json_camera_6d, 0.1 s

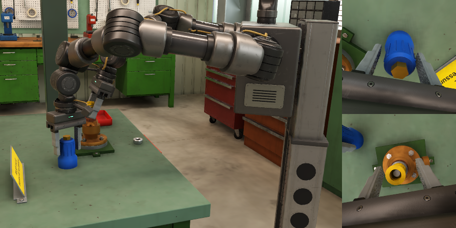R -278 -5 1370, -39 92 8, -42 -25 87, 60. L -321 106 1227, -4 96 27, -67 17 -72, 64. Base. Camera 499, 3 -96 -27
{"right": {"position": [-0.278, -0.005, 1.370], "rotation": [-0.819, -0.303, -0.487, -0.424, -0.254, 0.870], "gripper": 0.060}, "left": {"position": [-0.321, 0.106, 1.227], "rotation": [0.739, 0.204, -0.642, -0.673, 0.174, -0.719], "gripper": 0.064}, "base": [0.000, 0.000, 0.000]}

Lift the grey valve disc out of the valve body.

{"right": {"position": [-0.278, -0.006, 1.370], "rotation": [-0.819, -0.304, -0.487, -0.423, -0.254, 0.870], "gripper": 0.020}, "left": {"position": [-0.320, 0.106, 1.227], "rotation": [0.739, 0.203, -0.642, -0.673, 0.174, -0.719], "gripper": 0.064}, "base": [0.000, 0.000, 0.000]}
